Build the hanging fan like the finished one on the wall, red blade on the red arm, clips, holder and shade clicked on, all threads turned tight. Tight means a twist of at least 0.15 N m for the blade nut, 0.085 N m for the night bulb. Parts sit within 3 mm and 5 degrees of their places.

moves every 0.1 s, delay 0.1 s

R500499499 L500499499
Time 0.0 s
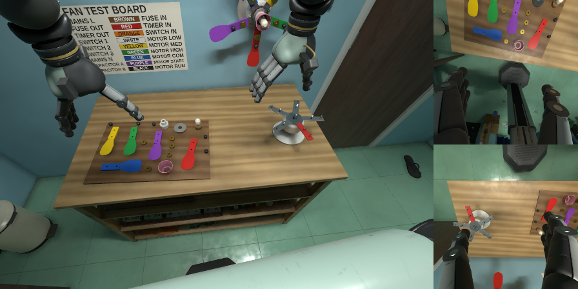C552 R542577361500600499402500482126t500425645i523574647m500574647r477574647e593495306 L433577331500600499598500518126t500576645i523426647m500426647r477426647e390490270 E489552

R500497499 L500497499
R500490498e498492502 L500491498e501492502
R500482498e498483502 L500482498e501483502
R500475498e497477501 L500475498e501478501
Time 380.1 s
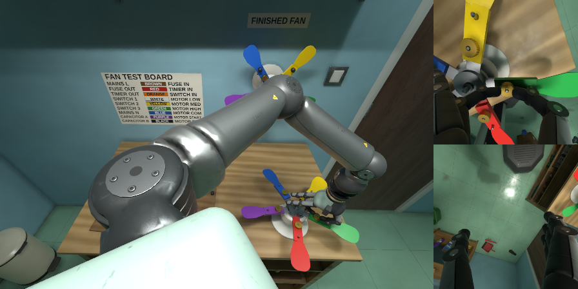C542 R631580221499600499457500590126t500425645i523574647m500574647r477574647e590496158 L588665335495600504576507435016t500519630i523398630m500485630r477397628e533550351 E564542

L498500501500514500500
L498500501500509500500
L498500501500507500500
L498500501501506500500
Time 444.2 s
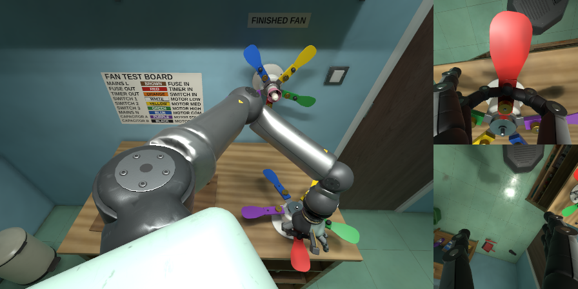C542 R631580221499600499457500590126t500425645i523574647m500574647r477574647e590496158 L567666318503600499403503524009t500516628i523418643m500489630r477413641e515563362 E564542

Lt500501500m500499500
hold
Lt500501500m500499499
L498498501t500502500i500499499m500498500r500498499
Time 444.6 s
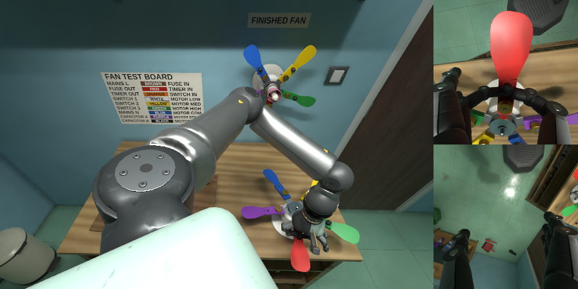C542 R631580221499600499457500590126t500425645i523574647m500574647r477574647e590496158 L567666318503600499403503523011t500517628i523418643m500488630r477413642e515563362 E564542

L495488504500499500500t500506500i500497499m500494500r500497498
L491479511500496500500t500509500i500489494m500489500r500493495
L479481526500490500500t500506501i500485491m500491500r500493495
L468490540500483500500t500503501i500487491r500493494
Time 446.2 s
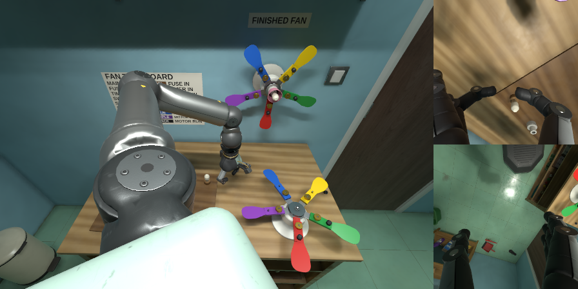C542 R631580221499600499457500590126t500425645i523574647m500574647r477574647e591496158 L508663381502600502430503428029t500524629i523397629m500477630r477402633e447555368 E564542

L440509520500479500500
L440509517501480500500e468495482
Re501502503 L439509516501480500500r500496496e469497481
L439509515500480499500
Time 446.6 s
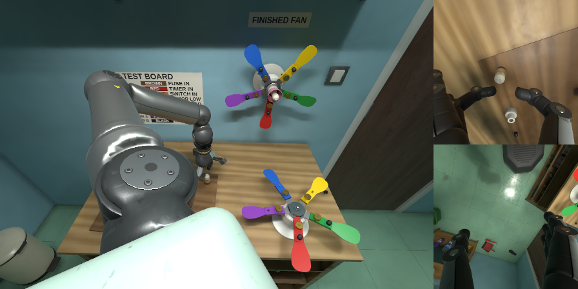C542 R631579221499600499457500590126t500425645i523574647m500574647r477574647e591496158 L482667391501600503456503410029t500524629i523397629m500477630r477402633e431551361 E564542

L437509516500480500500
L438509515500481500500
L439509515500482500500r500496496e486500489
L437509516500483500500
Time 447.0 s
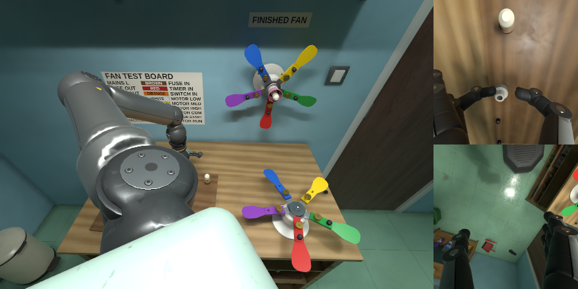C542 R632579221499600499457500590126t500425645i523574647m500574647r477574647e591496158 L456671398501600503485503401029t500524629i523397629m500477630r477402633e421549354 E564542

L439509516501484500500
L438509515501484500500
L445509514500486500500r500496496
L453508513500489500500
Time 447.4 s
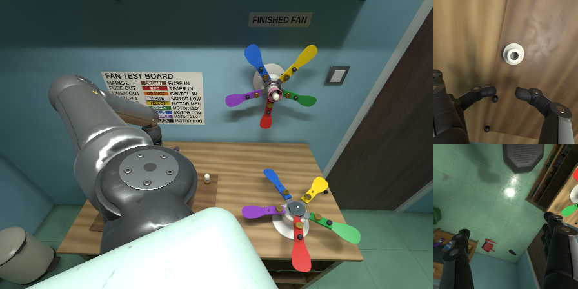C542 R632579221499600499457500590126t500425645i523574647m500574647r477574647e591496158 L429675406500600503509503400029t500524629i523397629m500477630r477402634e418550351 E564542

L460508511501491501500
L470510507501494501500
L481511503501496500500
L493510501r500496496
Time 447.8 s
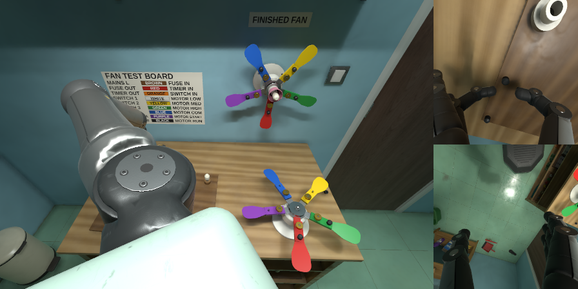C542 R632579221499600499457500590126t500425645i523574647m500574647r477574647e591496158 L414680410499600503521503402029t500524629i523397629m500477630r477403634e421554353 E564542

L498506500
hold
hold
Lr500496497
hold
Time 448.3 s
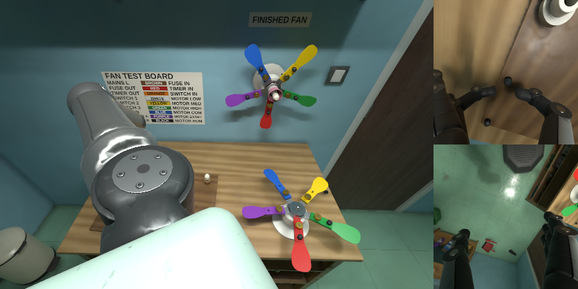C542 R632579221499600499457500590126t500425645i523574647m500574647r477574647e591496158 L413683411500600503522503403029t500524629i523397629m500477630r477403634e422556354 E564542

L499498498
L500498497r500496496
Lr500496497
hold
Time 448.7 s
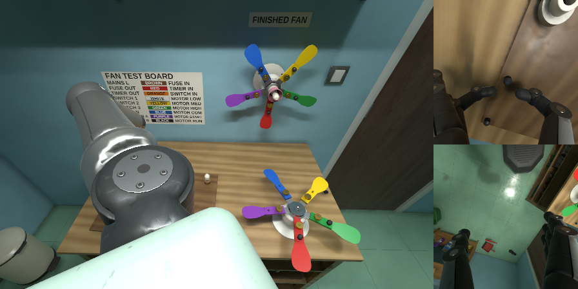C542 R632579221499600499457500590126t500425645i523574647m500574647r477574647e591496158 L413683410500600503522503402029t500524629i523397629m500477630r477400632e422556354 E564542

L499499499
hold
L499499500
L500501500e512494509
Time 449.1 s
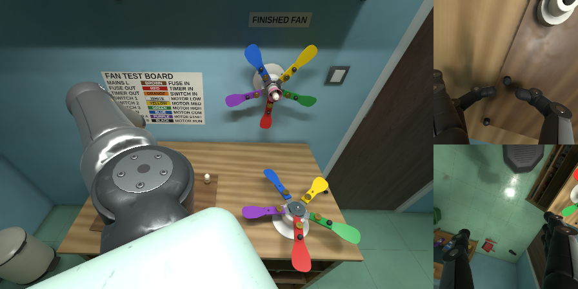C542 R632579221499600499457500590126t500425645i523574647m500574647r477574647e591496158 L413683410499600503522503403029t500524629i523397629m500477630r477398629e422556354 E564542

L501504499e517493513
L501505497e515497512
L500504498e511500508
L500504499500500500500
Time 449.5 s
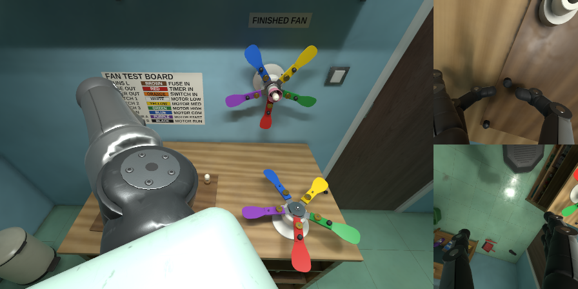C542 R632580221499600499457500590126t500425645i523574647m500574647r477574647e592497158 L413685411499600503522503403029t500524629i523397629m500477630r477397629e427554358 E564542

L499504499
L500504498
L500504498
L500504499
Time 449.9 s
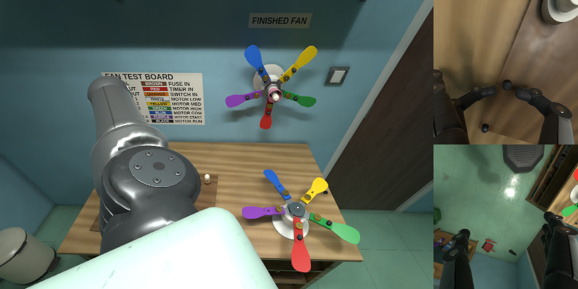C542 R632580221499600499457500590126t500425645i523574647m500574647r477574647e592497158 L413688410499600503522503403029t500524629i523397629m500477630r477397629e432555361 E564542

L500504499
L499504499
L499504499
L500504499
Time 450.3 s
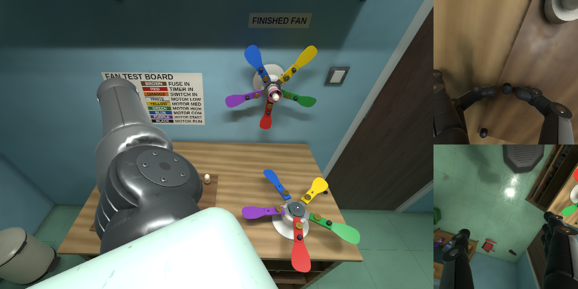C542 R632580221499600499457500590126t500425645i523574647m500574647r477574647e592497158 L413690410499600503522503403029t500524629i523397629m500477630r477397629e436557363 E564542

L500502499
L500498499
hold
hold
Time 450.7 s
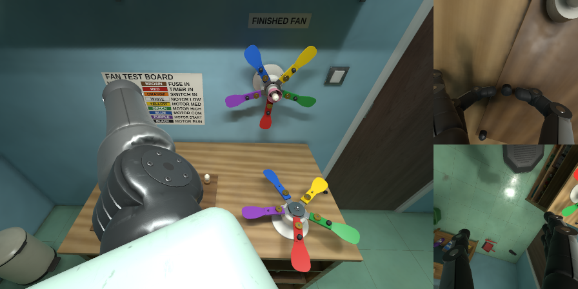C542 R632580221499600499457500590126t500425645i523574647m500574647r477574647e591497159 L413691410499600503522503403029t500524628i523397629m500477630r477397629e437558364 E564542

hold
hold
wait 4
Lt500497500m500503500
L500499499500501500500t500495500m500505500
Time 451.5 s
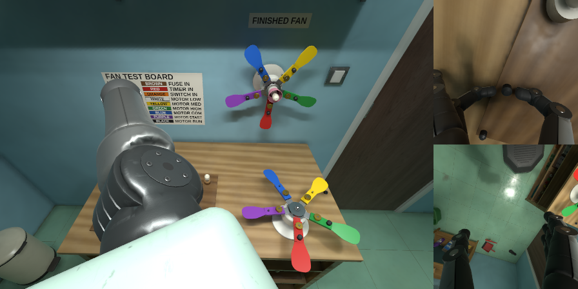C542 R632580221499600499457500590126t500425645i523574647m500574647r477574647e592497158 L413691410499600503522503403029t500524629i523397629m500477630r477397629e437558363 E564542

hold
Lm500505500
Lt500497500m500505500
hold
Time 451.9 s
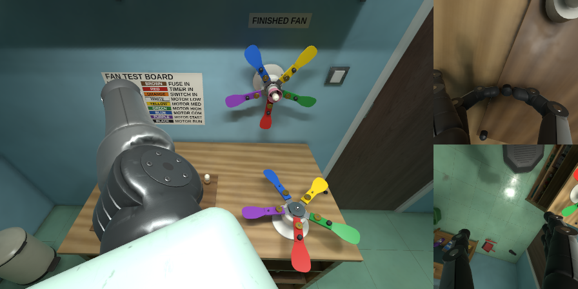C542 R632580221499600499457500590126t500425645i523574647m500574647r477574647e592497158 L413691410499600503521503402019t500520629i523397629m500483630r477397629e437558363 E564542

Lt500497500m500505500
Lt500497500m500505500
Lt500501500m500501500
Lt500500499i500502502m500502498r500502502
L500497499t500498498i500506505m500504497r500506505
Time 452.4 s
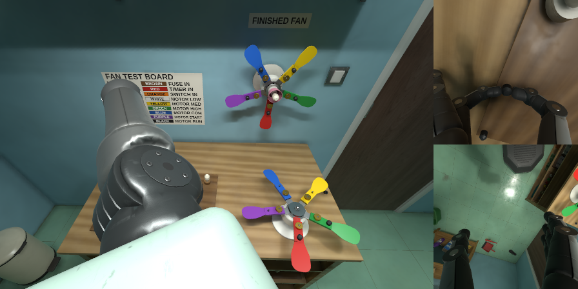C542 R632580221499600499457500590126t500425645i523574647m500574647r477574647e592497158 L413691410499600503521503402014t500518629i523397629m500487631r477397629e437558363 E564542

L500486498
L503473497t500496499i500506505m500505499r500506505e477474489
Re500498501 L518464492500503500500t500497499i500506505m500504499r500506505e475467485
L535462488500507500500i500506505r500506505e479468485
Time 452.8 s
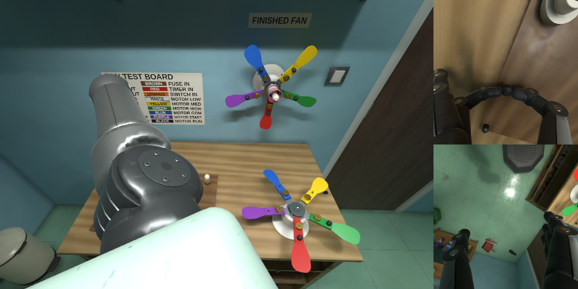C542 R632580221499600499457500590126t500425645i523574647m500574647r477574647e592497158 L414686410499600503521503402013t500518628i523403634m500487630r477403634e431553360 E564542

L551469486500511500500t500497499i500507505m500505498r500507505
L559479485500513500500i500503502r500503502
L564485484499514500500
L563486484499514500500i500501501r500501501
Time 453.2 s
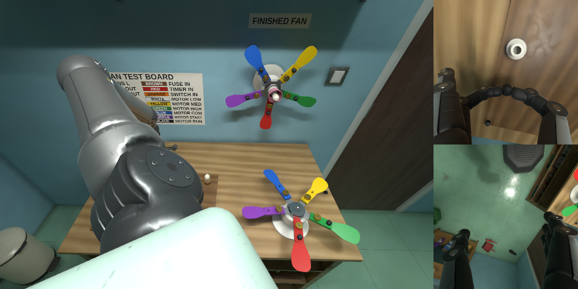C542 R632580221499600499457500590126t500425645i523574647m500574647r477574647e592496159 L433672405499600504507504400013t500518629i523410639m500487630r477410639e424541356 E564542

L563486484500515500500
L562486483500516499500
L561486483500516499500i500499499r500499499
L563486483500517500500
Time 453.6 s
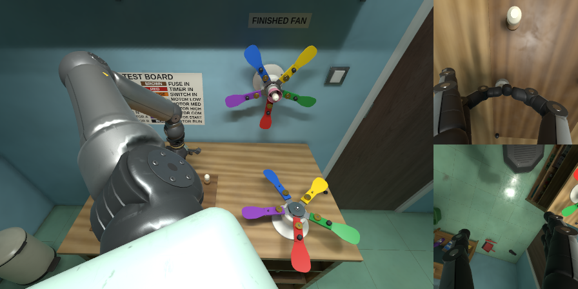C542 R632580221499600499457500590126t500425645i523574647m500574647r477574647e591496158 L460667398500600503484503401013t500518629i523410639m500487630r477410639e426540356 E564542

L563487483500518500500
L564488483500519500500
L562489483500519500500
L562490483500519500500
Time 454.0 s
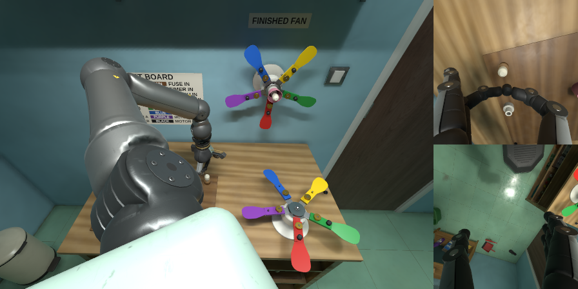C542 R632580221499600499457500590126t500425645i523574647m500574647r477574647e591496159 L488661391501600503458504409013t500518629i523412641m500487630r477412641e433545362 E564542

L563491483500519500500
L562493483500519500500
L563494483500519500500e548525514
L564495482500519500500e555522512
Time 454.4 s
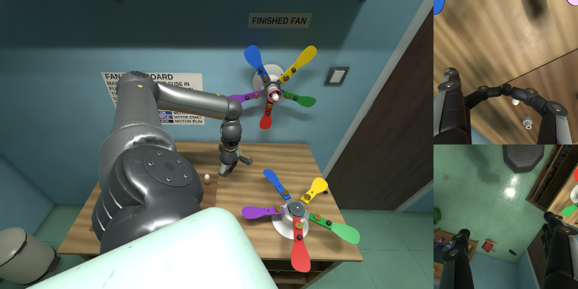C542 R631580221499600499457500590126t500425645i523574647m500574647r477574647e591496158 L515658384502600503434503425013t500518629i523412641m500487630r477412641e448556368 E564542

L564495483501518500500
L561497483500517500500
L557497484500515500500e557508501
L549498486501513500500e553497499
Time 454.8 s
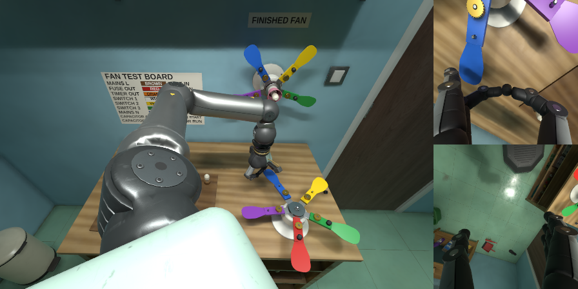C542 R631580221499600499457500590126t500425645i523574647m500574647r477574647e591496158 L543657377503600501416503446013t500518629i523412641m500487630r477412641e471565372 E564542

L541500489501511500500e545495497
L532504490501508500500e537498496
L519508494500504500500
L508510497500502499500
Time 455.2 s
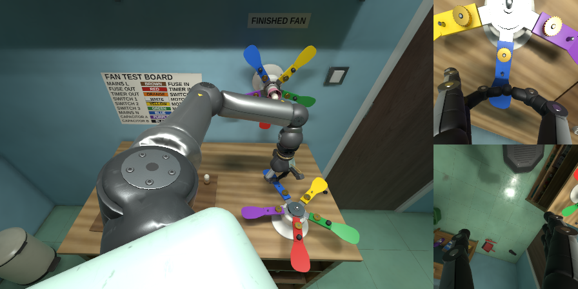C542 R631580221499600499457500590126t500425645i523574647m500574647r477574647e590496158 L561658372502600501408503461013t500518629i523412641m500487630r477412641e490563371 E564542

L501507499
hold
hold
hold
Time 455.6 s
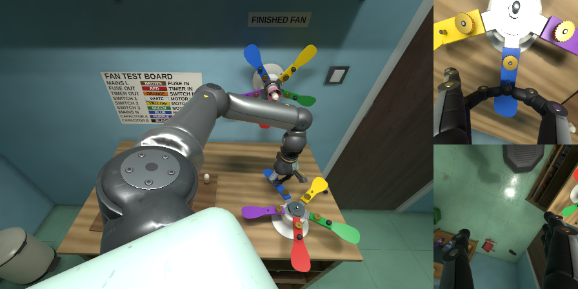C542 R631579221499600499457500590126t500425645i523574647m500574647r477574647e590496158 L564660371503600501407503463013t500518629i523412641m500487630r477412641e493564370 E564542

hold
hold
hold
hold
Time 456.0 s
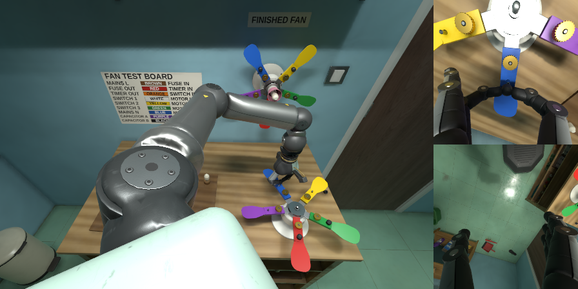C542 R631579221499600499457500590126t500425645i523574647m500574647r477574647e590496158 L563660371503600501407503463013t500518629i523412641m500487630r477412641e492564370 E564542

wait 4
L499500499
L498502499
L497504498
L498504499
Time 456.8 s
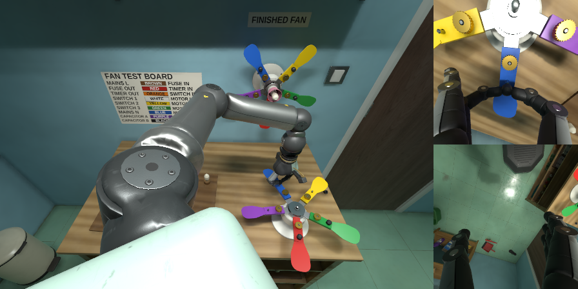C542 R631579221499600499457500590126t500425645i523574647m500574647r477574647e590496158 L563661371503600501407503462013t500518629i523412641m500487630r477412641e492564370 E564542

L499504499
L500505499
L499505499
L499504499
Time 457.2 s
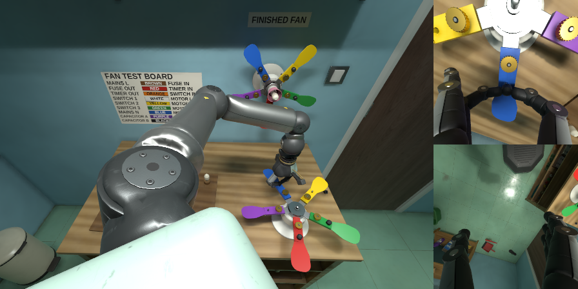C542 R631579221499600499457500590126t500425645i523574647m500574647r477574647e590496158 L563664371503600501407503462013t500518629i523412641m500487630r477412641e492566370 E564542

L499504499
L499505499
L499504499
Lt500498500m500504498
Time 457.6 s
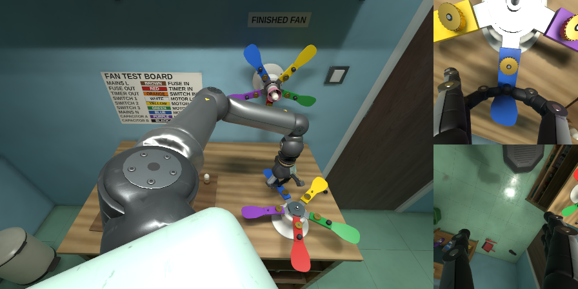C542 R631579221499600499457500590126t500425645i523574647m500574647r477574647e590496158 L563666371503600501407503462012t500517628i523412641m500488630r477412641e493567370 E564542

L499499499i500495496r500495496
hold
Lm500505498
Li500495496r500495496
hold
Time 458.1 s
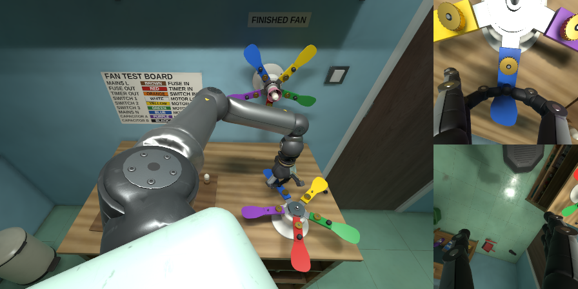C542 R631579221499600499457500590126t500425645i523574647m500574647r477574647e590496158 L563666371503600501407503462012t500517628i523412641m500488630r477412641e493567370 E564542

hold
Lt500499500i500497498m500503499r500496498
L500499499500499500500t500499500i500499500m500501500r500499500
Lt500501500m500499500
hold
Lt500502500m500499500r500501501
